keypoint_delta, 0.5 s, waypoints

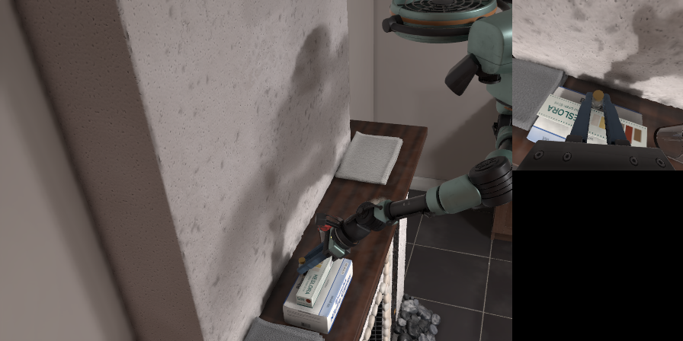R 7 984 1038, -71 69 13, 18 0 98, 19. Camera 1096, -6 54 84, 99 12 0

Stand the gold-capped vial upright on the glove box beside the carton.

R500507500501499504499499495
